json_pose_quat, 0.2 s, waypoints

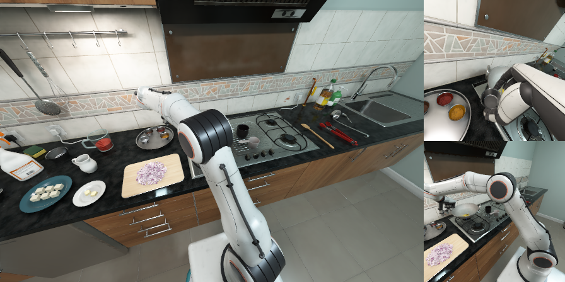R 803 161 190, 28 8 -96, 59 -80 10, 36, tips 22 27 177, 22 104 178, 9 64 89, -14 61 80, -31 60 72. Base. Head -16 42. Camera 23 134 679, 71 -21 -67, -28 -96 0
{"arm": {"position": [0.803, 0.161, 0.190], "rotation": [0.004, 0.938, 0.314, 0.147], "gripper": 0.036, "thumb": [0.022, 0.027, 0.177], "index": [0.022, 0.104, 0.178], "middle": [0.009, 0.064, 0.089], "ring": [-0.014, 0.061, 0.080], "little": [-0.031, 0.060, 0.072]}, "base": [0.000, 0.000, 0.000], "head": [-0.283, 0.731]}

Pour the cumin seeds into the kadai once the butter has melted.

{"arm": {"position": [0.807, 0.207, 0.186], "rotation": [-0.003, 0.954, 0.244, 0.173], "gripper": 0.021, "thumb": [0.023, 0.040, 0.175], "index": [0.023, 0.091, 0.176], "ring": [-0.015, 0.060, 0.080]}}
